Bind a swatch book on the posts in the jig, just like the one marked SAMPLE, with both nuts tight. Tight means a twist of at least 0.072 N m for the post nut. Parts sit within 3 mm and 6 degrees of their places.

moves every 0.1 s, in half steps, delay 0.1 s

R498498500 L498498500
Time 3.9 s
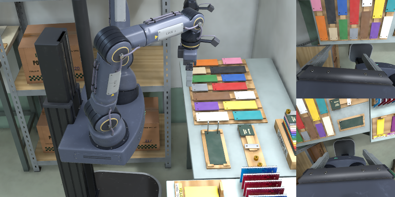C537 R531717566500600500488500401110e467655522 L541734667500600500488500401110e465656668

B501497494
B505490479
B509482462
L499498492 B512476449
B513473443
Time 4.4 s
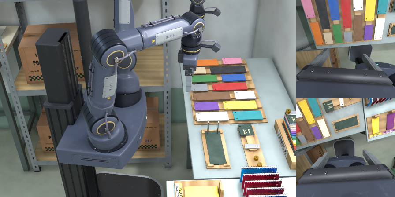C537 R531717554500600500480500402110e464655516 L549734653500600500480500402110e471656662

B512475446
B509481458
B505489476
hold
hold
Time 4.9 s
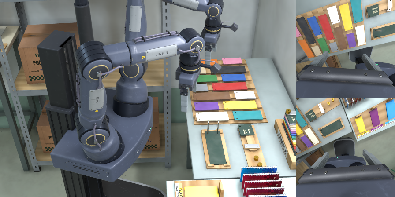C537 R527717529500600500466500406110e455655501 L560734625500600500466500406110e486656644

hold
hold
hold
hold
R496500499
hold
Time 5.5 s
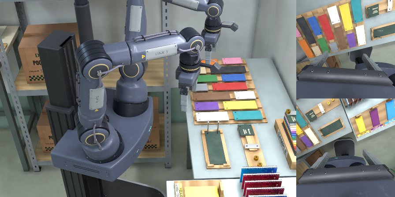C537 R527717530500600500466500406110e455655501 L560734626500600500466500406110e486656644

hold
hold
R494498491 L501506508
R486498473 L503516519500496500500
R470500440 L510536546500492500500
R455500409 L520554573500488500500
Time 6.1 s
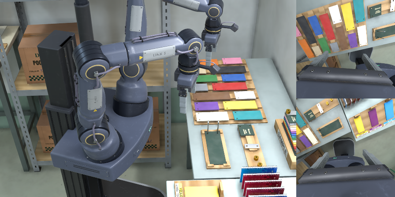C537 R526717526500600500466500406110e453655500 L561737629500600500467500405110e487656644

R446498389 L528564596500484500500
R444498380 L533566611500482498500
R446500391 L534568620500482498500
R456500413 L534568620500482498460
R473498445 L534568618502482498460
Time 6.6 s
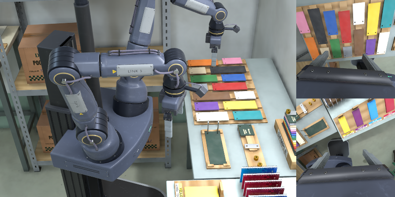C537 R512717497500600501466501406110e435656495 L569755657499600499482499402110e499659644

R485498471 L534568618502482498460
R494498491 L530568607500482498460
L525566592500484498472
L519564564500490498500
L512558539502494498500
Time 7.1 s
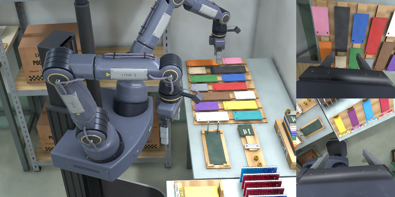C537 R510717492500600500466500406110e431656495 L577774685500600500498500400070e519672652

R496500497 L505550517
L501540504
L500528498
L498518498
L498508500
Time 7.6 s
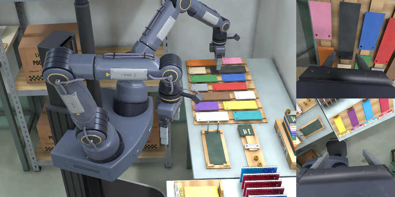C537 R509717491500600500466500406110e431656495 L579786689500600500499500400063e526679655

L498504500
hold
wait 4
R496498499 L496496497
hold
hold
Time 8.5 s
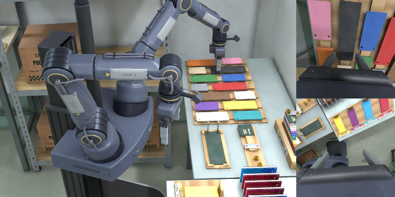C537 R509717491500600500466500406110e431656495 L579787689500600500500500400063e526680656

hold
L496502499
R496500497 L496508499498500500500
L498518498
L498524498
L498520498500498500500
